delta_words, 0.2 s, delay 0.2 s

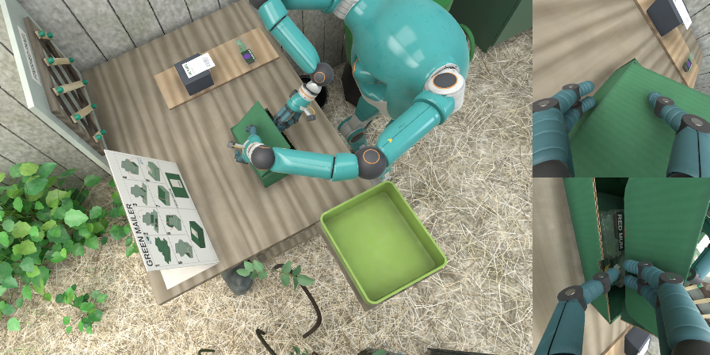R -74 1144 670, -61 71 -36, -60 -70 -37, 5, tips 0 -12 145, 12 11 147, -12 10 146. L -201 1144 620, -36 70 61, 36 -50 79, 70, tips 0 44 146, 12 -43 147, -12 -43 147. Base. Camera 1254, -10 92 39, 99 11 0

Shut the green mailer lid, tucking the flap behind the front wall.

R right 8 up 5 away 5 tipaway 0 open 1t500500500i500501501m500502500 L right 4 down 15 away 7 tipnear 4 cw 8 tipleft 5 open 1t500501500m500500500
